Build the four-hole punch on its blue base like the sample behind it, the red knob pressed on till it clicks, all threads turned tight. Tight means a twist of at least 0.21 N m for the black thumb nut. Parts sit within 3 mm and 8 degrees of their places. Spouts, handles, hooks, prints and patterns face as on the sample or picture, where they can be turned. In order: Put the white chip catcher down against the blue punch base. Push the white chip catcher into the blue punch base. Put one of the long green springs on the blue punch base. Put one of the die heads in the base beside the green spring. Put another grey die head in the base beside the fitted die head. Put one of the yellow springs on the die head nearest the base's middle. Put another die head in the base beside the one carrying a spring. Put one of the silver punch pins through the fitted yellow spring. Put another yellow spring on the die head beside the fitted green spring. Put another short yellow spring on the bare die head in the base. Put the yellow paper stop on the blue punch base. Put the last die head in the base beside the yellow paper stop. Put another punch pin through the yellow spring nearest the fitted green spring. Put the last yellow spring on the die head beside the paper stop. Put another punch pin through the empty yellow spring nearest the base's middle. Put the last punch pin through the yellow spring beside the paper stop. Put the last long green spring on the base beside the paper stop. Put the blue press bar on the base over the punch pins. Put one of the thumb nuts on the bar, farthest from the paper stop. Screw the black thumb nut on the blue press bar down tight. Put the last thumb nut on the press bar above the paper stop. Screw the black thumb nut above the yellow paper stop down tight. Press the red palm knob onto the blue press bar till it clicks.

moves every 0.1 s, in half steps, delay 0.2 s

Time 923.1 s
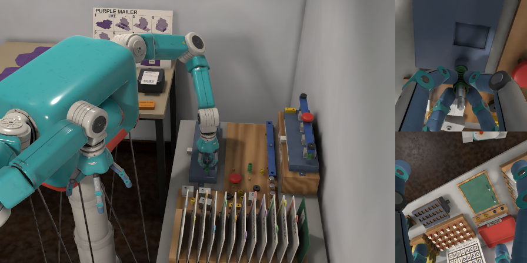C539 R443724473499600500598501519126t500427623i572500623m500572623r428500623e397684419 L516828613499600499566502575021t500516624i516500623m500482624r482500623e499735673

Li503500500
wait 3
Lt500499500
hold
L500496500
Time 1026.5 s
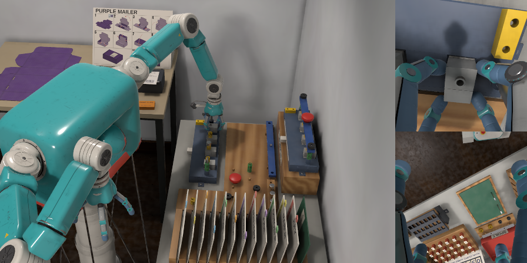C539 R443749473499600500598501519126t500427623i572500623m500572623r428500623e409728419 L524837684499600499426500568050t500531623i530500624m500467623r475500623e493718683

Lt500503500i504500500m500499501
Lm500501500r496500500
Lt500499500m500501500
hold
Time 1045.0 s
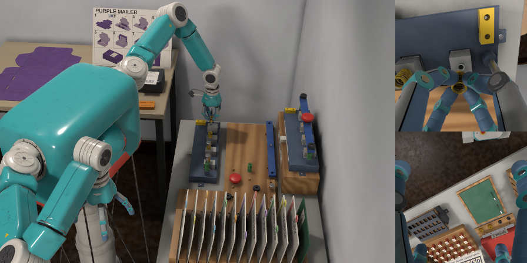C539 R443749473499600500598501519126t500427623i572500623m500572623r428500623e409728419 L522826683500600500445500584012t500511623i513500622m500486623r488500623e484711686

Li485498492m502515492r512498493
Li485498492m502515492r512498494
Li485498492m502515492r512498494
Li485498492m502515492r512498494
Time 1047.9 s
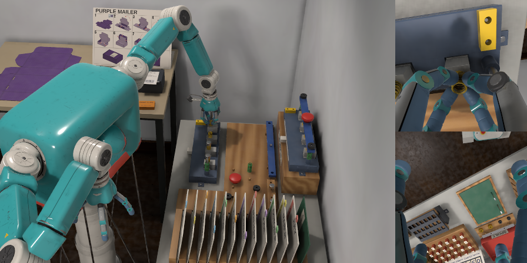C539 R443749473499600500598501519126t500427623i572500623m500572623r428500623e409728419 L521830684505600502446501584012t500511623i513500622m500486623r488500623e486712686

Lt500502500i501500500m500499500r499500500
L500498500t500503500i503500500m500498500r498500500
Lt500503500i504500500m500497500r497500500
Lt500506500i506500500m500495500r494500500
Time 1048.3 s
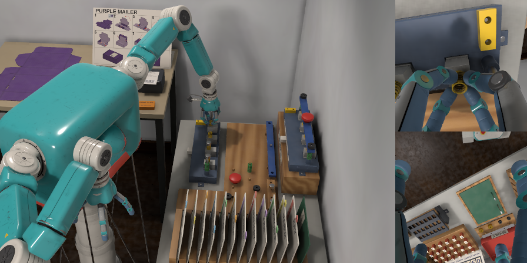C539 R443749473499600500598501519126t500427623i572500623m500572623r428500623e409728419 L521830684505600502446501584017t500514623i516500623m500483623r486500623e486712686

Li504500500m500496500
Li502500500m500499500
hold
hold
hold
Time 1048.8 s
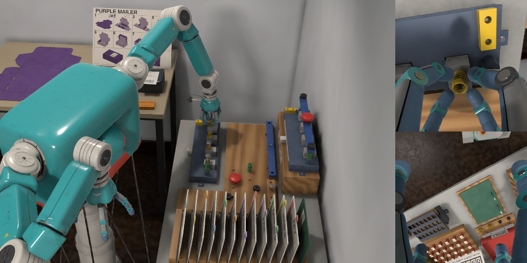C539 R443749473499600500598501519126t500427623i572500623m500572623r428500623e409728419 L521830684505600502446501584025t500519623i520500623m500480623r480500623e486712686

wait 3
L498490501
L498478501
L506472485t500502500i502500501m500498500r499500500
L518472461
L531480434i501500500r499500500
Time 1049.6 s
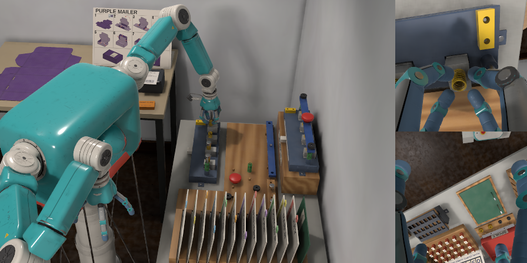C539 R443749473499600500598501519126t500427623i572500623m500572623r428500623e409728419 L521828684505600503446501584026t500519623i520500623m500480623r480500623e483710687

L539488416500498503500
L543492408
L545492404
L544494402
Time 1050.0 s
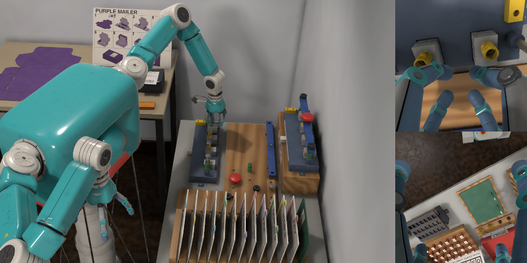C539 R443749473499600500598501519126t500427623i572500623m500572623r428500623e409728419 L529824668504600502446500584029t500521623i521500623m500479623r479500623e489712684

L544494405498500501500
L542494406
L544492405
L544492405498500501500
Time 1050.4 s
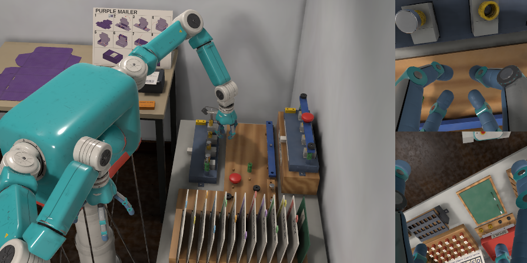C539 R443749473499600500598501519126t500427623i572500623m500572623r428500623e409728419 L539823647503600502445500584029t500521623i521500623m500479623r479500623e502716676

L545492404
L542494406
L544494405
L545494406498500501500e548514427
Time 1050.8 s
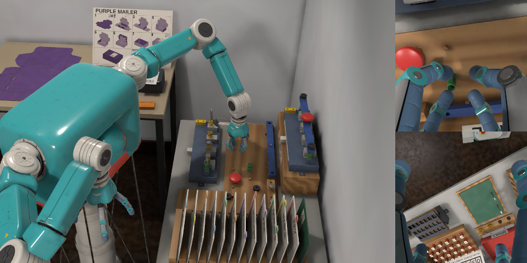C539 R443749473499600500598501519126t500427623i572500623m500572623r428500623e409728419 L549822625502600501445500584029t500521623i521500623m500479623r479500623e513721664

L542494406500500503500
L544492405
L543492408
L543492408498500501500
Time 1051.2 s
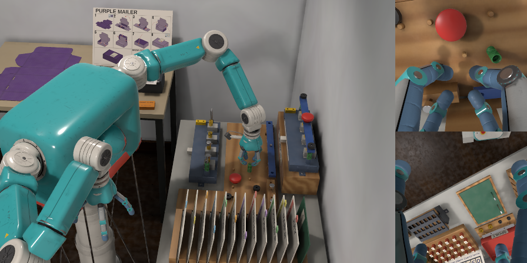C539 R443749473499600500598501519126t500427623i572500623m500572623r428500623e409728419 L559822604501600501445499584029t500521623i521500623m500479623r479500623e523725647

L542494406
L540494410
L538494417
L531494432
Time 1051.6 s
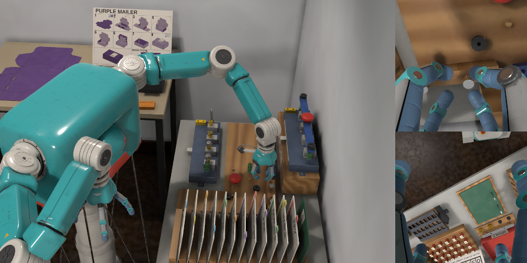C539 R443749473499600500598501519126t500427623i572500623m500572623r428500623e409728419 L568821583500600501445499584029t500521623i521500623m500479623r479500623e528731628

L519496456
L510496477
L502496493498500501500
hold
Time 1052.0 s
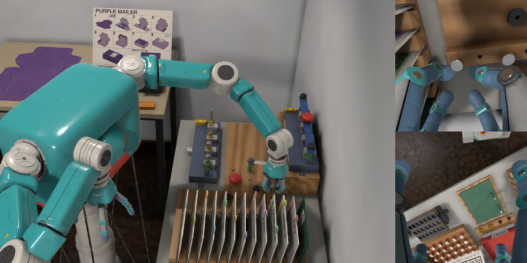C539 R443749473499600500598501519126t500427623i572500623m500572623r428500623e409728419 L575820570500600501445499584029t500521623i521500623m500479623r479500623e529735616

Le502494496
hold
hold
hold
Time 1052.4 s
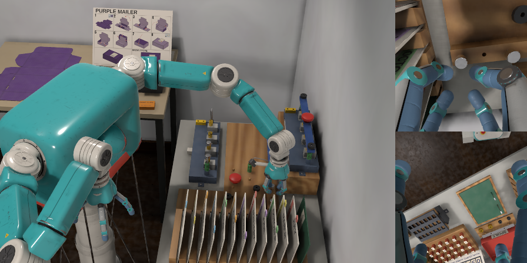C539 R443749473499600500598501519126t500427623i572500623m500572623r428500623e409728419 L575820570499600500445499584029t500521623i521500623m500479623r479500623e529735616

hold
hold
hold
L498496501
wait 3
L500506500
L500520500
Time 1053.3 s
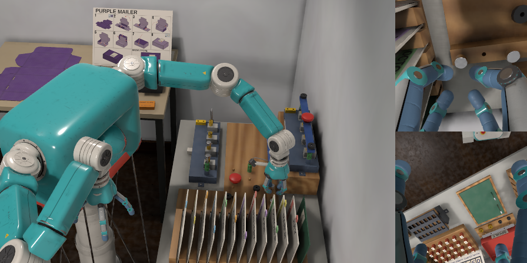C539 R443749473499600500598501519126t500427623i572500623m500572623r428500623e409728419 L575820570499600500445499584029t500521623i521500623m500479623r479500623e529735616

L498538501500500497500
L498550501
L498548501
L497542500t500496500i496500500m500504500r505500500
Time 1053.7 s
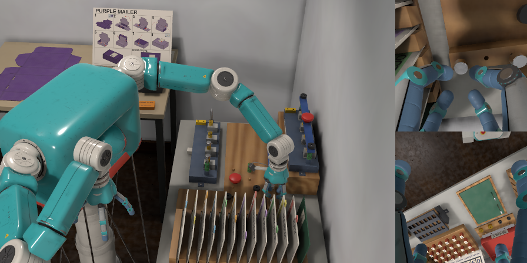C539 R443749473499600500598501519126t500427623i572500623m500572623r428500623e409728419 L575828570500600500445500584029t500521623i521500623m500479623r479500623e528740614

L498530501t500495500m500505500r506500500
L500518500t500495500i495500500m500505500r506500500
L500508500t500495500i495500500m500505500r506500500
Lt500495500i495500500m500505500r506500500
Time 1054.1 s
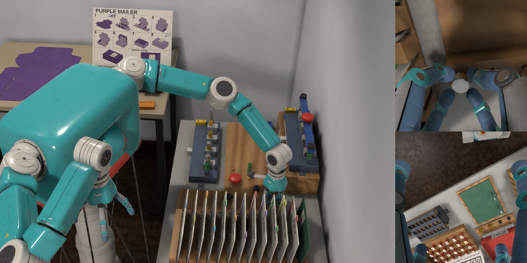C539 R443749473499600500598501519126t500427623i572500623m500572623r428500623e409728419 L575835570500600500445500584021t500517623i517500623m500482623r484500624e527746611

Lt500497500i500500499m500505500r501500499
Lt500496497i493500496m500507496r508500495
L498498501t500491495i485500492m500514492r516500491
Lt500487492i480500489m500520488r521500488
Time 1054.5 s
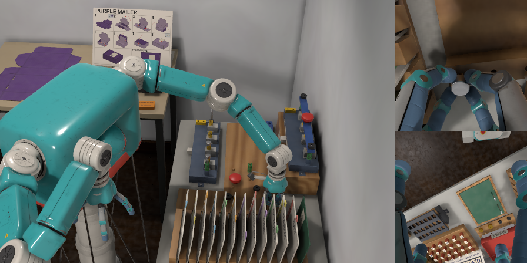C539 R443749473499600500598501519126t500427623i572500623m500572623r428500623e409728419 L575836570500600500445500584016t500514624i516500623m500485624r486500624e527747611

Lm500519489
Lr519500489
L498494501
L498484501
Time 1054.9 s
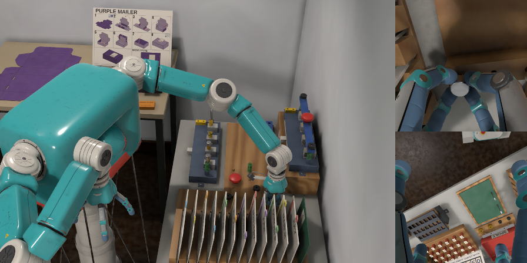C539 R443749473499600500598501519126t500427623i572500623m500572623r428500623e409728419 L575836570500600500445500584014t500513622i515500622m500486623r487500623e527747611

L498470501
L495450504
L491438514e510444533
L474450542500502500500
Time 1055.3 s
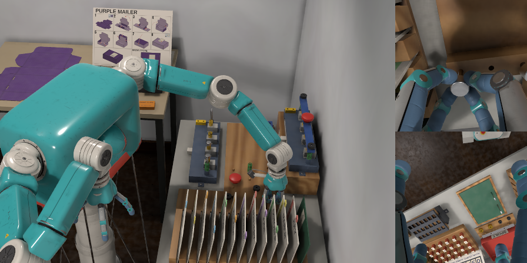C539 R443749473499600500598501519126t500427623i572500623m500572623r428500623e409728419 L575830570501600500445500584014t500513622i515500622m500486623r487500623e528742614

L457470572
L449482586498504501500
L449484588
L447486587500504500500
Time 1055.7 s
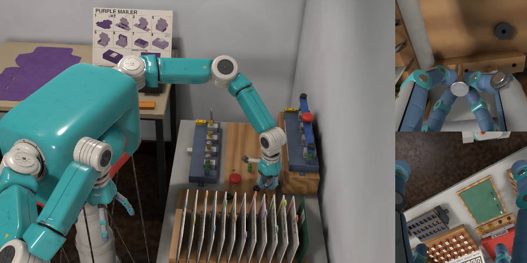C539 R443749473499600500598501519126t500427623i572500623m500572623r428500623e409728419 L567823583501600500447500585014t500513622i515500622m500486623r487500623e528730631

L447486587
L447484587501504502500e468466577
L449484586501504502500e462464573
L448484584500504500500
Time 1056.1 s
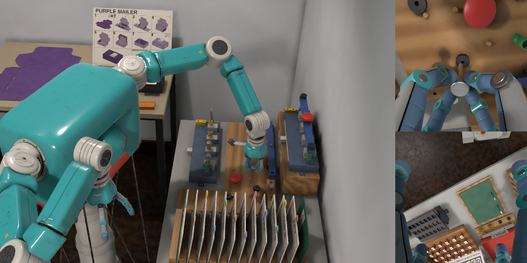C539 R443749473499600500598501519126t500427623i572500623m500572623r428500623e409728419 L556820603501600500449500586014t500513622i515500622m500486623r487500623e522723650

L448484584500504500500
L449486586501504502500
L450486587
L450484587500504500500m501519489r518500490
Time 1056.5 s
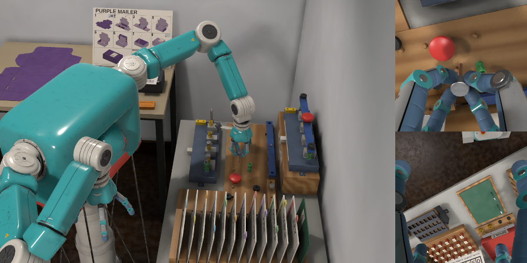C539 R443749473499600500598501519126t500427623i572500623m500572623r428500623e409728419 L544817622501600500452500588014t500513622i515500622m500486623r487500623e511717667

L449484586500504500500
L447486587501504502500m501519489
L449486586m501519489
L449484586500504500500m501519489
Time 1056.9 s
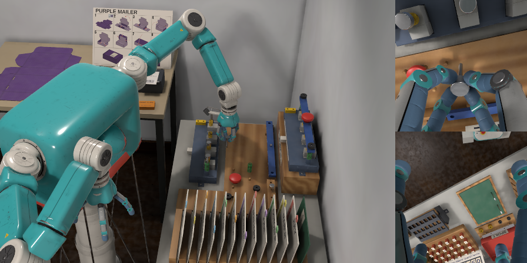C539 R443749473499600500598501519126t500427623i572500623m500572623r428500623e409728419 L533814641500600500454500589014t500513622i515500622m500486623r487500623e496712680

L451486584m501519489
L455492576500502500500m501519489
L462498563501502502500m502519489
L479508536m502519489
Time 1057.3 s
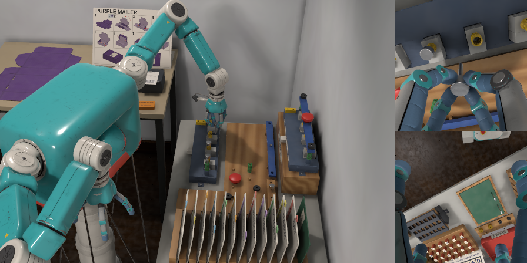C539 R443749473499600500598501519126t500427623i572500623m500572623r428500623e409728419 L523812659501600500456500590014t500513622i515500622m500486623r487500623e479707687

L492516513m502519489
Lm502519489
L500502500500500500500m502519489
Lm502519489
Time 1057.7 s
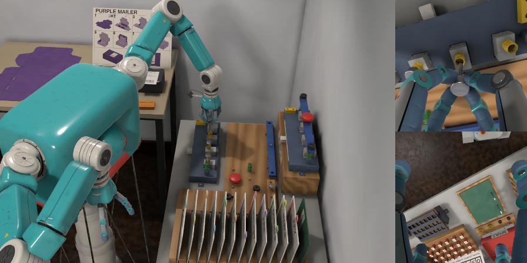C539 R443749473499600500598501519126t500427623i572500623m500572623r428500623e409728419 L520814664500600500457500590014t500513622i515500622m500486623r487500623e478707688

Lm502519489
Lm502519489
Lm502519488
L499498498m502519488
L500498497m502519489
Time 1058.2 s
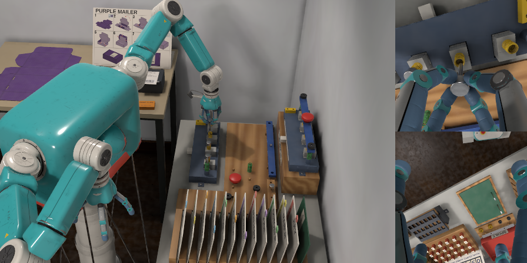C539 R443749473499600500598501519126t500427623i572500623m500572623r428500623e409728419 L520814664500600500457500590014t500513622i515500622m500486623r487500623e478707688

Lm502519489
Lm502519489
Lm502519488
Lm502519488
L498502501m502519488
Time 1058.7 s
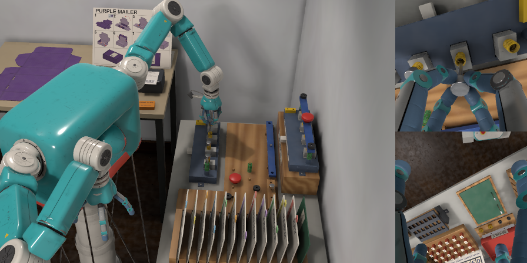C539 R443749473499600500598501519126t500427623i572500623m500572623r428500623e409728419 L520814663500600500457500590014t500513622i515500622m500486622r487500623e478707688

L500508503497502500500m502519489
L501516502496502501500m502519489
L500526500498500501500m502519488
L498528501m502519488
L498522501m503519488
